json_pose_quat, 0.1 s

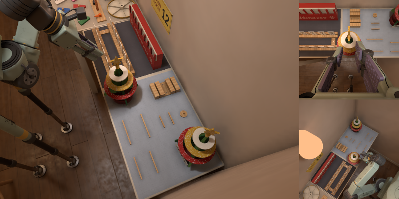R 527 -109 355, 50 2 -87, 2 -100 -1, 28. Base. Camera 533 -574 859, 19 41 -89, 94 -34 4
{"arm": {"position": [0.527, -0.109, 0.355], "rotation": [0.006, -0.966, -0.010, -0.259], "gripper": 0.028}, "base": [0.000, 0.000, 0.000]}

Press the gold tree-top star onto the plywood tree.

{"done": true}
